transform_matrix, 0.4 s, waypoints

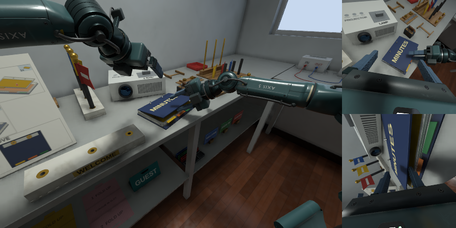R 573 -240 65, 56 64 -53, -36 -39 -85, 50. L 558 -113 210, 58 -49 -65, -64 -77 1, 110. Base. Head -22 34. Camera 112 -33 350, 77 -31 -56, -37 -93 0
right matrix: 0.752 -0.355 0.555 0.573 -0.659 -0.387 0.645 -0.240 -0.014 -0.851 -0.525 0.065; gripper: 0.050
left matrix: 0.503 -0.639 0.583 0.558 -0.405 -0.769 -0.494 -0.113 0.763 0.012 -0.646 0.210; gripper: 0.110
base: 0.000 0.000 0.000
head: -0.378 0.593

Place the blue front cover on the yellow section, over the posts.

right matrix: 0.753 -0.370 0.545 0.555 -0.658 -0.427 0.620 -0.260 0.003 -0.825 -0.564 0.069
left matrix: 0.503 -0.639 0.582 0.558 -0.406 -0.769 -0.494 -0.113 0.763 0.012 -0.646 0.210
